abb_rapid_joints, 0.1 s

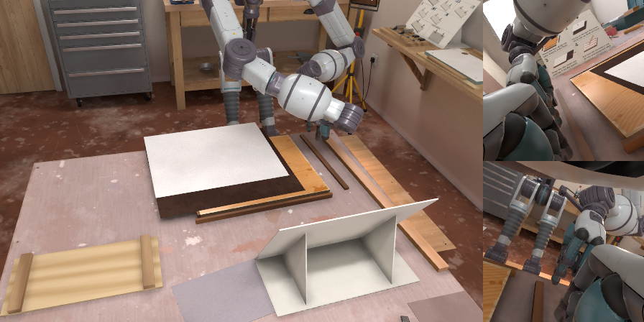R joints 84 0 -92 52 115 -102 -112, 579 133 806, -27 -8 -96, -94 22 24, 0, tips 29 54 100, 26 60 154, 9 54 93. L joints 12 42 -38 132 -16 -61 64, 492 128 802, 31 -13 -94, -95 -2 -31, 0, tips 30 -55 100, 26 -60 154, 9 -54 93. Torso joints 510. Base. Camera 1878 -520 1678, -79 20 -57, 24 97 2
T_ROB_R: MoveAbsJ [84.3,0.4,-91.6,52.3,115.2,-102.0,-111.9], vmax, fine, tool0;
T_ROB_R: g_MoveTo 0.0;
T_ROB_R: Set_thumb [29.4,54.2,99.9];
T_ROB_R: Set_index [26.0,60.2,153.9];
T_ROB_R: Set_middle [8.7,54.3,93.2];
T_ROB_L: MoveAbsJ [11.9,41.6,-37.5,132.2,-15.9,-60.8,64.1], vmax, fine, tool0;
T_ROB_L: g_MoveTo 0.0;
T_ROB_L: Set_thumb [29.6,-54.7,99.9];
T_ROB_L: Set_index [25.8,-59.6,153.6];
T_ROB_L: Set_middle [9.0,-54.2,92.7];
Set_torso [510.1];
Set_base [0.0,0.0,0.0];

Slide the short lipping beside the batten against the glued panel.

T_ROB_R: MoveAbsJ [83.8,0.1,-91.7,51.2,114.6,-102.0,-112.8], vmax, fine, tool0;
T_ROB_R: Set_thumb [30.1,54.5,100.2];
T_ROB_R: Set_index [26.1,59.7,153.8];
T_ROB_R: Set_middle [7.9,54.4,92.5];
T_ROB_L: MoveAbsJ [11.6,41.1,-37.7,131.4,-16.6,-60.0,64.2], vmax, fine, tool0;
T_ROB_L: Set_thumb [30.2,-54.9,100.2];
T_ROB_L: Set_index [25.2,-60.0,153.9];
T_ROB_L: Set_middle [8.8,-54.8,93.5];
